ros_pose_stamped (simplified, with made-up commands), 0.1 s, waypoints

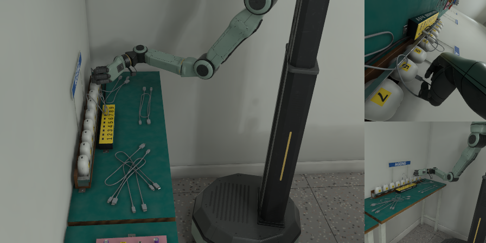R 809 8 133, 97 15 -19, -16 99 -3, 5, tips 23 39 128, 24 74 131, 8 52 89, -13 48 80. Base. Camera 143 1732 1114, 11 -82 -56, -99 -16 4
pose: {position: {x: 0.8094, y: 0.0076, z: 0.1330}, orientation: {x: -0.070, y: 0.769, z: 0.039, w: 0.635}}
gripper: {position: 0.0049}
thumb: {thumb_x: 0.0225, thumb_y: 0.0392, thumb_z: 0.1285}
index: {index_x: 0.0238, index_y: 0.0739, index_z: 0.1305}
middle: {middle_x: 0.0080, middle_y: 0.0525, middle_z: 0.0890}
ring: {ring_x: -0.0134, ring_y: 0.0483, ring_z: 0.0799}
base: {forward: 0.0000, left: 0.0000, turn_left: 0.000}

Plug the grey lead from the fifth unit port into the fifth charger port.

pose: {position: {x: 0.7995, y: 0.0061, z: 0.1380}, orientation: {x: -0.069, y: 0.771, z: 0.037, w: 0.632}}
gripper: {position: 0.0046}
thumb: {thumb_x: 0.0224, thumb_y: 0.0394, thumb_z: 0.1285}
index: {index_x: 0.0235, index_y: 0.0738, index_z: 0.1304}
middle: {middle_x: 0.0078, middle_y: 0.0519, middle_z: 0.0892}
ring: {ring_x: -0.0134, ring_y: 0.0483, ring_z: 0.0800}
base: {forward: -0.0006, left: 0.0000, turn_left: 0.000}
